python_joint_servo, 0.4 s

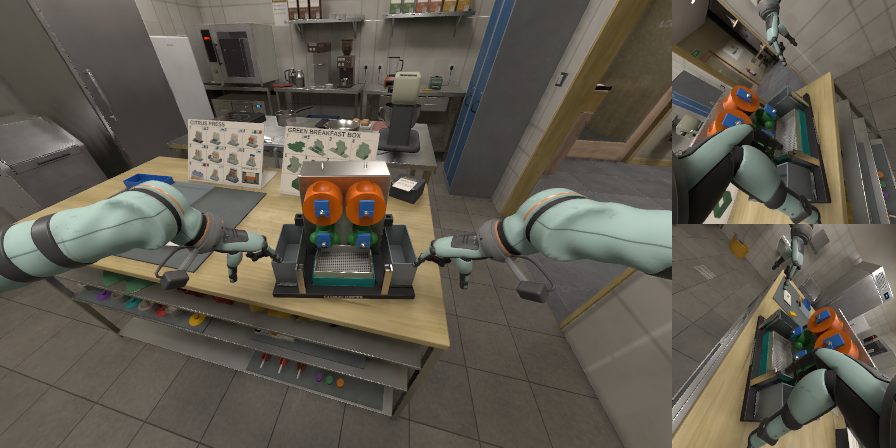R joints 84 88 -71 128 105 -53 16, 440 -194 198, 11 -3 -99, 52 85 3, 55, tips 13 -7 104, 13 85 105, 6 37 62. L joints 65 79 -45 127 105 -69 23, 442 165 202, 11 4 -99, -52 85 -2, 55, tips 13 7 104, 13 -85 105, 5 -36 62. Torso joints 234. Base. Camera 154 -6 550, 78 3 -63, 3 -100 -1
right.servo_j([1.469, 1.533, -1.232, 2.234, 1.833, -0.917, 0.284])
right.gripper.move(0.055)
right.move_thumb(0.013, -0.007, 0.104)
right.move_index(0.013, 0.085, 0.105)
right.move_middle(0.006, 0.037, 0.062)
left.servo_j([1.130, 1.371, -0.782, 2.211, 1.829, -1.196, 0.408])
left.gripper.move(0.055)
left.move_thumb(0.013, 0.007, 0.104)
left.move_index(0.013, -0.085, 0.105)
left.move_middle(0.005, -0.036, 0.062)
torso.move(0.234)
base.move(0.000, 0.000, 0.000)

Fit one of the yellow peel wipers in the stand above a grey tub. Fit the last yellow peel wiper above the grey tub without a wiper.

right.servo_j([1.471, 1.530, -1.232, 2.233, 1.832, -0.918, 0.286])
right.move_thumb(0.013, -0.006, 0.105)
left.servo_j([1.128, 1.372, -0.781, 2.209, 1.831, -1.195, 0.405])
base.move(0.019, 0.078, -0.022)
